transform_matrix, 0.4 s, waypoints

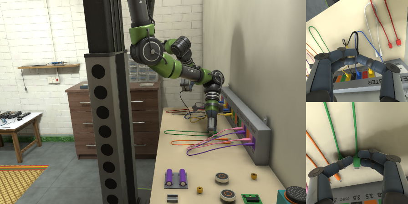R 359 -82 799, 0 -1 -100, 7 100 -1, 12, tips 0 -17 128, 12 10 130, -12 14 130. L 252 117 940, 4 -10 -99, 35 93 -8, 0, tips 0 7 125, 12 -9 130, -12 -10 130. Base. Camera 321 -1067 1225, -21 94 -27, 98 20 -5
right matrix: -0.998 0.069 0.005 0.359 0.069 0.998 -0.010 -0.082 -0.005 -0.010 -1.000 0.799; gripper: 0.012; thumb: 0.000 -0.017 0.128; index: 0.012 0.010 0.130; middle: -0.012 0.014 0.130
left matrix: -0.934 0.354 0.044 0.252 0.348 0.932 -0.104 0.117 -0.078 -0.082 -0.994 0.940; gripper: 0.000; thumb: 0.000 0.007 0.125; index: 0.012 -0.009 0.130; middle: -0.012 -0.010 0.130
base: 0.000 0.000 0.000

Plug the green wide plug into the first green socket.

right matrix: -0.998 0.069 0.002 0.358 0.069 0.998 -0.007 -0.082 -0.003 -0.007 -1.000 0.795; gripper: 0.010; thumb: 0.000 -0.015 0.128; index: 0.012 0.008 0.129; middle: -0.012 0.013 0.130
left matrix: -0.934 0.354 0.043 0.252 0.348 0.932 -0.105 0.117 -0.077 -0.083 -0.994 0.940; thumb: 0.000 -0.010 0.113; index: 0.012 0.008 0.119; middle: -0.012 0.007 0.120
